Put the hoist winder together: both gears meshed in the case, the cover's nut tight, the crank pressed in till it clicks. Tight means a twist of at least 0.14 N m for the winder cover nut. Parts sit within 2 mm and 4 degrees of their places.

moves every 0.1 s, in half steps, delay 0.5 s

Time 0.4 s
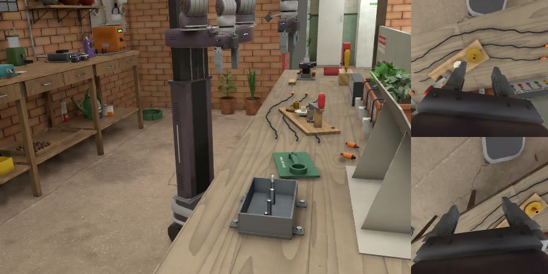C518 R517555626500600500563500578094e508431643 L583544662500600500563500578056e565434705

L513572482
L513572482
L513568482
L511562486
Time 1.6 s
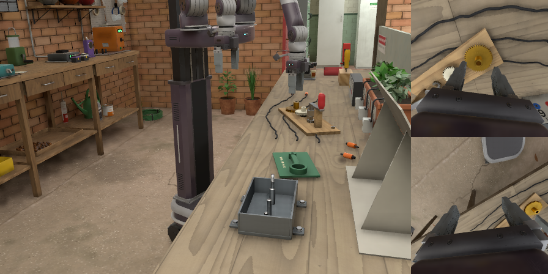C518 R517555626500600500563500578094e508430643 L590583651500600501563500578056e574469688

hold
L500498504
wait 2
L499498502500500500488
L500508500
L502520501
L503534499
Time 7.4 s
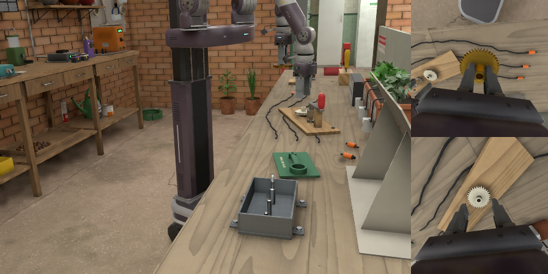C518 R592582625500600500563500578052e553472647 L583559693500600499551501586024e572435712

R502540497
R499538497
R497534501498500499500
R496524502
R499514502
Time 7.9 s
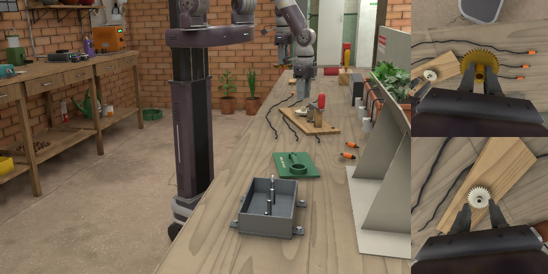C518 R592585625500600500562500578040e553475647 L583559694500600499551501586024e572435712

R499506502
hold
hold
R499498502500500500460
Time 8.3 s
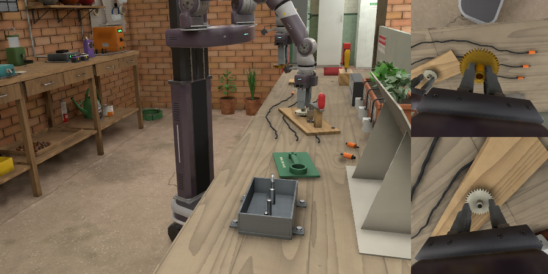C518 R593594624499600500562500578040e554483646 L583559693500600499551501586024e572435712

hold
hold
R497496501
hold
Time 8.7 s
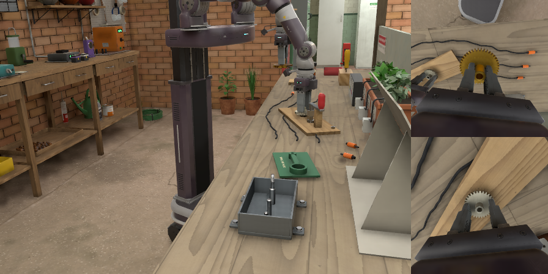C518 R593596624500600500562500578040e554485646 L583559693500600499551501586024e572435712

R499490502
R499480502
R499458502
R497438501
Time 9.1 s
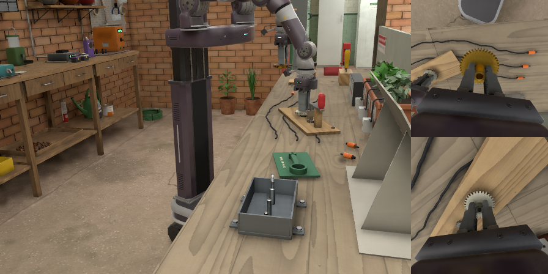C518 R593596624500600500562500578016e554486646 L583559693500600499551501586024e572435712

R497418498500502500500
R492406495500504500500
R480404487501508503500
R469408478501512503500
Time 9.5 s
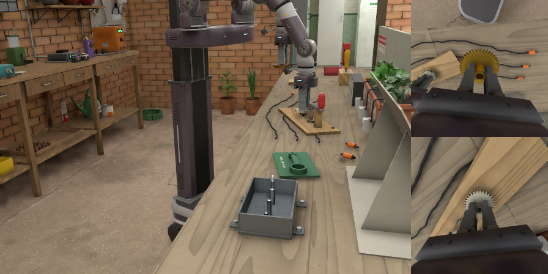C518 R593593624500600500562500578016e554484646 L583559693500600499551501586024e572435712

R459420467502516501500
R450432459500518500500
R441452454499518502500
R436470451499518502500
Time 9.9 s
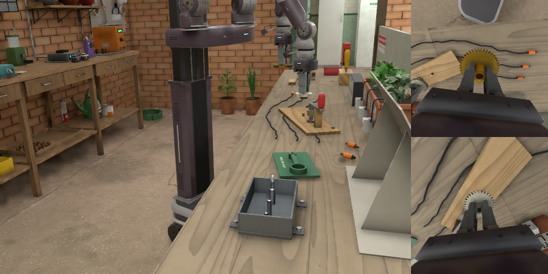C518 R592575623500600500564500577016e551469647 L583559693500600499551501586024e572435712

R436484448502518501500
R436488448500518500500
R438492452499516502500
R445492456499514502500
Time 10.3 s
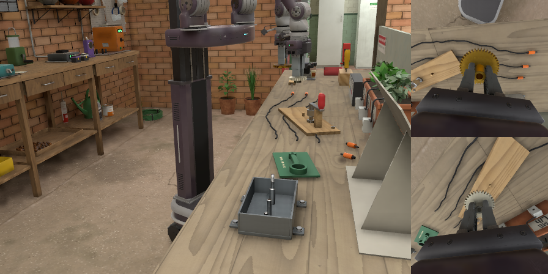C518 R582559615501600500573500569016e543454645 L583559693500600499551501586024e572435712

R458494469499510502500
R474496481500506500500
R488496493
hold
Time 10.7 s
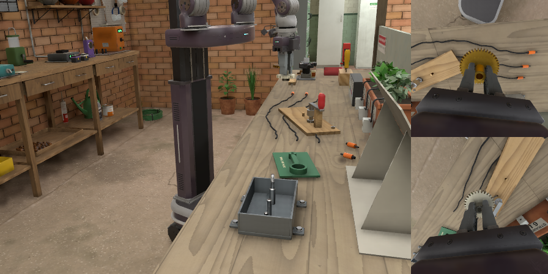C518 R569556604501600500581499558016e535449638 L583559693500600499551501586024e572435712

hold
hold
hold
R498498503
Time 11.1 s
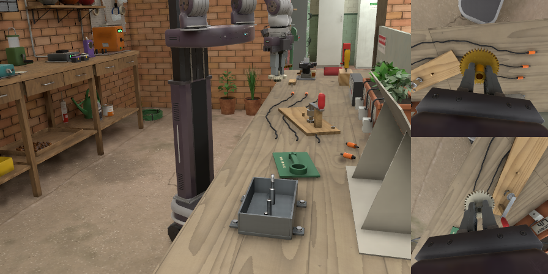C518 R561556597500600501585500553016e529448634 L583559693500600499551501586024e572435712

R500498504
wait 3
B500499500
B501495501
B502489502
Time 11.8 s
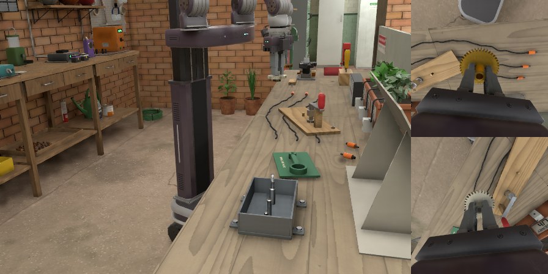C518 R561555598500600500585500553016e529448634 L583559693500600499551501586024e572435712

B503482502
B504477503
B506471504
B507466505
B507461506
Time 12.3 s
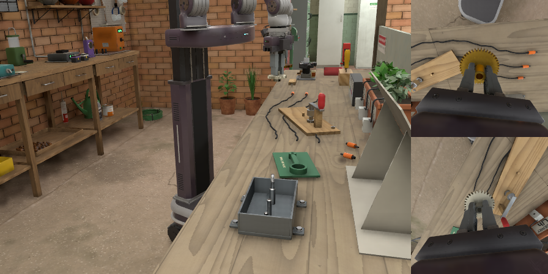C518 R561555597500600500585500553016e529448633 L583559693500600499551501586024e571435712

B508457506
B509452507
B510447508
B510443508
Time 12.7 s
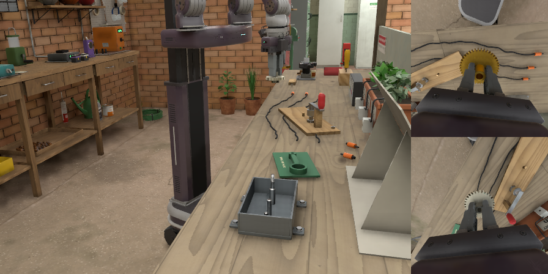C518 R557555589500600500584500554016e525448625 L579559685500600499550501587024e567435703

B511440508
B512437509
B513434510
B513433510
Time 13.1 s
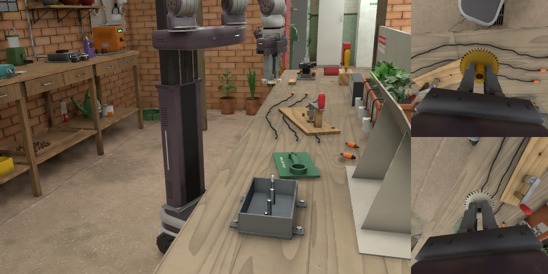C518 R551555573500600500583500555016e518448608 L571559670500600499548501587024e559435688

B513431510
B513429510
B514428510
B514428510
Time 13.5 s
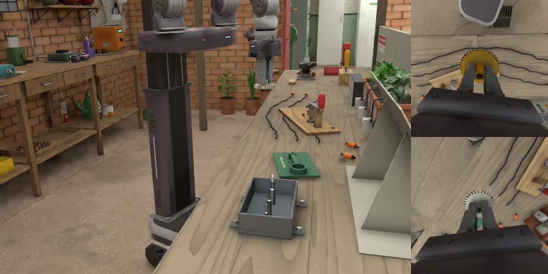C518 R543555551500600500582500558016e509448585 L560559648500600499546501589024e547435666

B513429510
B513430510
B514430510
B513432510
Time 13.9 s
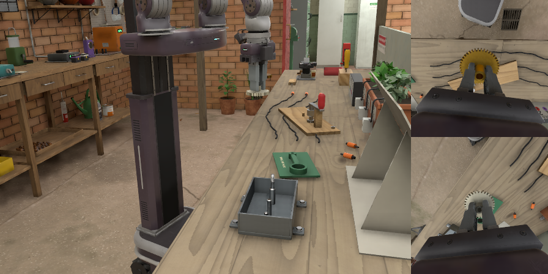C518 R534555525500600500580500560016e499448558 L548559622500600499543501590024e535435640

B512434510
B512437509
B512440509
B511444508
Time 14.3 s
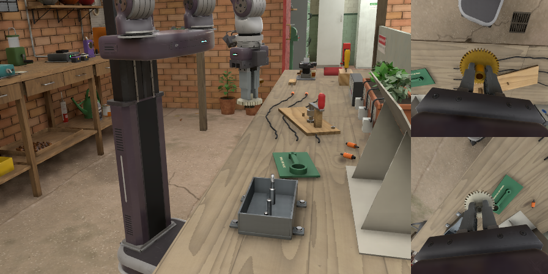C518 R525556497500600501578500563016e490448529 L536559595500600499541500591024e523435612

B510447507
B509451507
B508456507
B507461506
